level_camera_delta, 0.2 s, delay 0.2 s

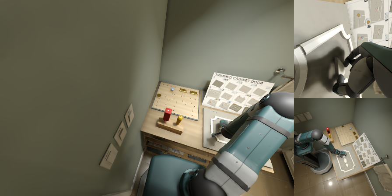R 594 812 338, 51 86 -12, 22 0 98, 13, tips 16 27 106, 18 65 107, 6 45 64. Base. Camera 837, 0 78 63, 100 0 0

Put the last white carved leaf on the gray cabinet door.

R500502501502505506497t500502499i500497499m500500501 B500500500
